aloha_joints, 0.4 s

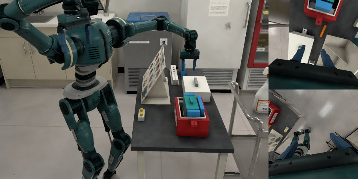R joints -6 133 37 91 -44 109 -153, 345 -335 571, 0 0 -100, 0 -100 0, 110. L joints 97 74 -99 98 -89 88 -30, 437 417 238, 0 1 -100, -81 -58 0, 54. Torso joints 454. Base. Camera 1134 -952 880, -57 68 -46, 78 63 -2
[1.687, 1.285, -1.722, 1.713, -1.551, 1.532, -0.526, 0.50, -0.111, 2.317, 0.644, 1.596, -0.760, 1.909, -2.672, 1.00, 0.454, 0.000, 0.000, 0.000]

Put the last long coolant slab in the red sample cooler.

[1.650, 1.529, -1.706, 1.703, -1.583, 1.521, -0.777, 0.44, -0.111, 2.317, 0.644, 1.596, -0.760, 1.909, -2.672, 1.00, 0.454, 0.000, 0.000, 0.000]
